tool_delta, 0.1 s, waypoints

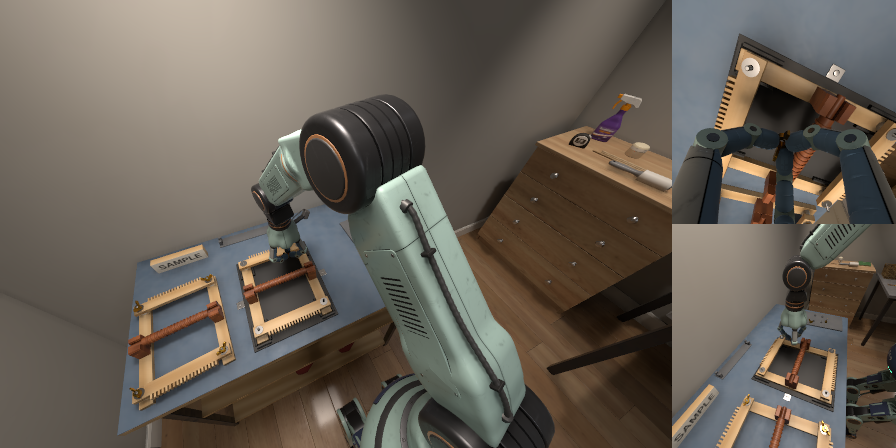R -147 616 424, 0 100 0, 33 0 -94, 8, tips 0 -14 133, 9 5 132, -9 6 133. Base. Camera 710, 0 74 67, 100 0 0

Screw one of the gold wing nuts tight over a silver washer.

R451483500500500485492t500506496i497497498m506491493 B500499499
